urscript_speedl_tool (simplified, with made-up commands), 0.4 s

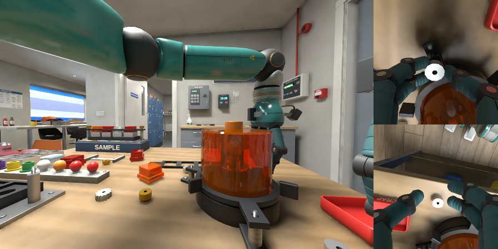R 185 73 81, 2 100 0, -99 2 -15, 31, tips 0 -25 146, 12 23 146, -12 23 146. L 195 100 305, 1 100 -1, -3 -1 -100, 16, tips 0 17 146, 12 -15 147, -12 -15 146. Base. Camera 163, 0 3 100, 100 0 0

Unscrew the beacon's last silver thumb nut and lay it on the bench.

right: speedl(in_tool([0.000, 0.000, 0.000, 0.00, 0.00, 0.00]), a=5)
right: rq_move(192)
right: set_thumb([0.000, 0.000, 0.000])
right: set_index([0.000, 0.000, 0.000])
right: set_middle([0.000, 0.000, 0.000])
left: speedl(in_tool([0.003, -0.002, -0.005, 0.01, -0.01, -1.40]), a=5)
left: rq_move(255)
left: set_thumb([0.000, -0.012, -0.007])
left: set_index([0.000, 0.009, -0.005])
left: set_middle([0.000, 0.007, -0.003])
set_base([0.000, 0.000, 0.000])
